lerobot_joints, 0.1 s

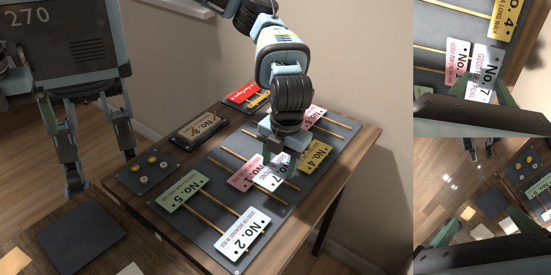R joints 98 27 -82 106 -95 96 -101, 425 -80 254, 0 0 -100, 0 100 0, 110. L joints 67 52 -60 73 68 -82 -44, 515 442 74, 1 1 -100, 87 50 1, 57. Torso joints 488. Base. Camera 976 110 627, -73 24 -64, 32 95 -2
{"right_j1.pos": 97.7, "right_j2.pos": 26.6, "right_j3.pos": -82.0, "right_j4.pos": 106.4, "right_j5.pos": -94.5, "right_j6.pos": 96.4, "right_j7.pos": -100.9, "right_grip.pos": 100, "left_j1.pos": 66.5, "left_j2.pos": 52.1, "left_j3.pos": -60.4, "left_j4.pos": 73.2, "left_j5.pos": 68.4, "left_j6.pos": -81.5, "left_j7.pos": -43.6, "left_grip.pos": 52, "t1.pos": 487.9, "forward.pos": 0.0, "left.pos": 0.0, "turn_left.pos": 0.0}

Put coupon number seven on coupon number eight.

{"right_j1.pos": 97.7, "right_j2.pos": 26.6, "right_j3.pos": -82.0, "right_j4.pos": 106.5, "right_j5.pos": -94.6, "right_j6.pos": 96.4, "right_j7.pos": -100.8, "right_grip.pos": 100, "left_j1.pos": 61.9, "left_j2.pos": 59.5, "left_j3.pos": -59.4, "left_j4.pos": 89.1, "left_j5.pos": 69.4, "left_j6.pos": -82.3, "left_j7.pos": -34.9, "left_grip.pos": 46, "t1.pos": 487.7, "forward.pos": 0.0, "left.pos": 0.1, "turn_left.pos": 0.0}
